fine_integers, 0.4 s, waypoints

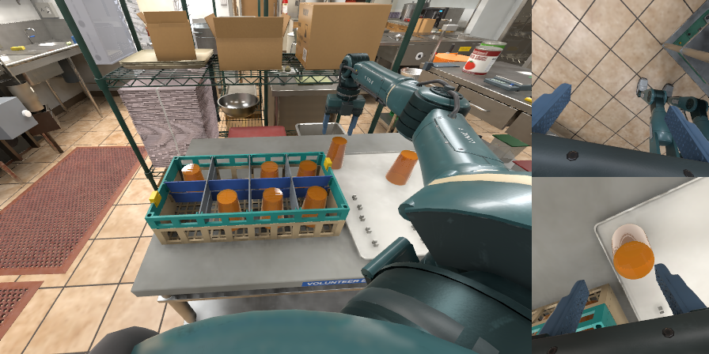R 502 -611 157, 1 0 -100, -63 -78 -1, 78. L 374 433 257, 0 0 -100, 0 -100 0, 110. Base. Head -33 42. Camera 99 -46 517, 62 -41 -67, -55 -84 0
50170,-61053,15742,-29579,10441,-98,7804,37431,43275,25681,31407,20,12,11000,0,0,0,-5780,7319

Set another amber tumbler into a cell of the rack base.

49676,-63084,15714,-29594,10549,-128,7804,37428,43235,25685,31407,20,6,11000,-16,-26,3,-5783,7319
